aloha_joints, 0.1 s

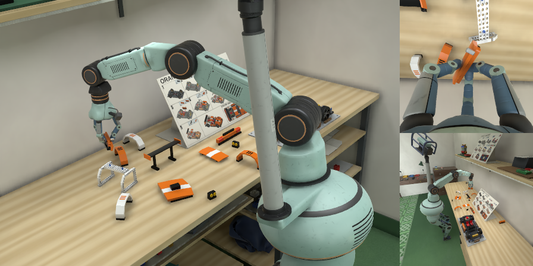R joints -18 53 48 -3 70 -43, 625 212 142, 1 0 -100, 47 88 0, 9, tips 0 -18 146, 7 8 143, -4 9 144. Torso joints 261. Base. Camera -697 1075 928, 63 -64 -45, -73 -68 -5
[-0.322, 0.928, 0.834, -0.053, 1.228, -0.747, 0.07, 0.000, -0.018, 0.146, 0.007, 0.008, 0.143, -0.004, 0.009, 0.144, 0.261, 0.000, 0.000, 0.000]

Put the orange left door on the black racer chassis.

[-0.271, 0.814, 1.021, -0.057, 1.149, -0.557, 0.00, 0.000, 0.004, 0.134, -0.009, -0.004, 0.131, 0.014, -0.009, 0.128, 0.261, 0.000, 0.000, 0.000]
